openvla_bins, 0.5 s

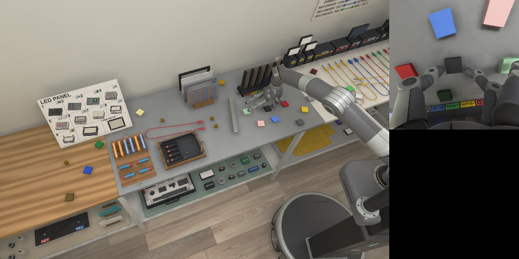R 457 -150 1654, -1 54 84, -99 9 -7, 48, tips 0 -37 176, 30 125 157, 0 34 178, -30 125 157. Base. Camera 1334, 0 -54 -84

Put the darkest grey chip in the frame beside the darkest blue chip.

128 129 131 128 128 128 37 128 134 128 128 128 128 128 120 128 128 128 128 128 128 128
